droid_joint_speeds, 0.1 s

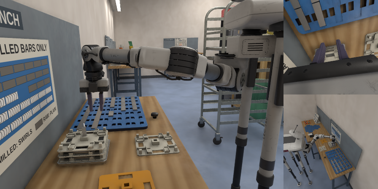R joints -58 106 89 82 75 93 51, 793 159 122, 0 0 -100, -97 -24 0, 31. Torso joints 578. Base. Camera 462 926 377, 17 -95 -24, -99 -17 -3

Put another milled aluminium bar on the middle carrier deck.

[0.30, -0.02, 0.05, 0.19, 0.01, -0.10, -0.46, 0.71, 0.000, 0.000, 0.000, 0.00]
